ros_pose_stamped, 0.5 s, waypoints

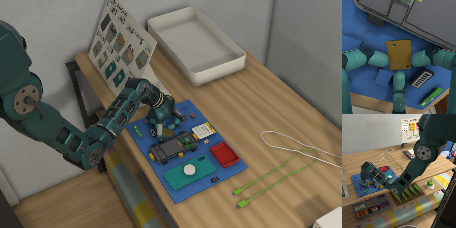R 525 -62 8, 0 0 -100, -80 60 0, 30, tips 0 -26 136, 23 14 136, -15 9 136. Base. Camera -262 -603 1041, 60 38 -70, 49 -87 -5
pose: {position: {x: 0.5248, y: -0.0620, z: 0.0075}, orientation: {x: -0.445, y: 0.896, z: 0.001, w: 0.002}}
gripper: {position: 0.0302}
thumb: {thumb_x: 0.0000, thumb_y: -0.0257, thumb_z: 0.1360}
index: {index_x: 0.0234, index_y: 0.0135, index_z: 0.1358}
middle: {middle_x: -0.0152, middle_y: 0.0088, middle_z: 0.1361}
base: {forward: 0.0000, left: 0.0000, turn_left: 0.000}

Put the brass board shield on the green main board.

pose: {position: {x: 0.5250, y: -0.0624, z: 0.0067}, orientation: {x: -0.444, y: 0.896, z: 0.001, w: 0.001}}
gripper: {position: 0.0258}
thumb: {thumb_x: 0.0000, thumb_y: -0.0266, thumb_z: 0.1369}
index: {index_x: 0.0236, index_y: 0.0136, index_z: 0.1356}
middle: {middle_x: -0.0082, middle_y: 0.0050, middle_z: 0.1371}
